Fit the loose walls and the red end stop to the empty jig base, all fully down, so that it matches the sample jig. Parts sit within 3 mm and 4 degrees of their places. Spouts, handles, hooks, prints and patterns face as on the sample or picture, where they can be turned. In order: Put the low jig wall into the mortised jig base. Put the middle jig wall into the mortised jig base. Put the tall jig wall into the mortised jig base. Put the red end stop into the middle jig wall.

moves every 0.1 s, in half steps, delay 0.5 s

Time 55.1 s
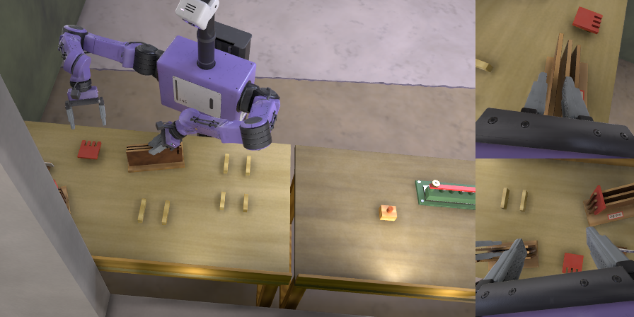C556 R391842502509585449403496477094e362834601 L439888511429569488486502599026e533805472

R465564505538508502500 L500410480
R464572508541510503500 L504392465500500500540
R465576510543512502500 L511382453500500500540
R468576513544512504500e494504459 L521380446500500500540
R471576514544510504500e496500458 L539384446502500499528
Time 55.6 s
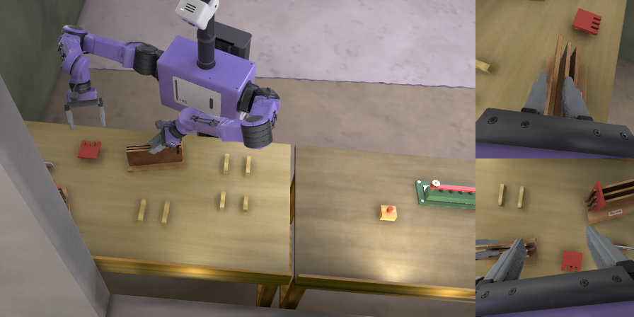C556 R389844502508588453403497478094e362833599 L439886511429569488486502599026e534803473

R474576515544510504500e497500455 L557390451
R475576516544510504500e497498461 L576400460
R478576519544510504500e498504454 L592408470500500500500
R482576522544510504500e499504456 L602414481
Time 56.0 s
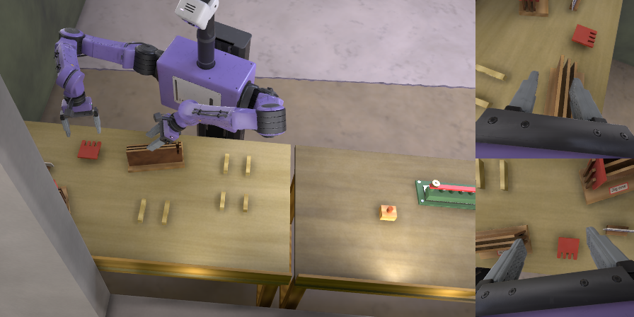C556 R383858503505597477401501483094e361832592 L440867505429569488486502599066e551792481

R486576522543510502500e501502455 L608420489
R486574522541510503500e503500454 L606426499
R489574523541510503500e504504452 L600436506
R491574524542510505500 L579454509
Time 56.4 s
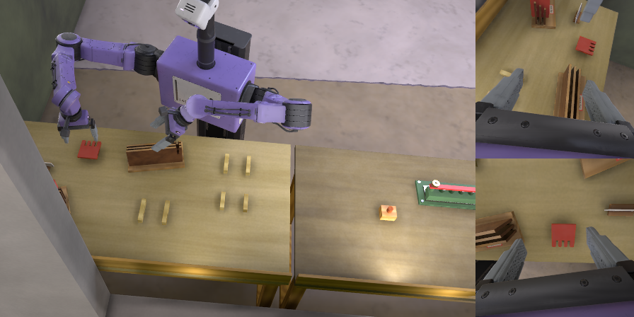C556 R378869506503600499401503489094e360832586 L448850498429569488486502599094e567794484

R494574525544510504500 L554472508e537540513
R496570524541510503500 L529488504
R497564521538510502500
R497550517529508502500
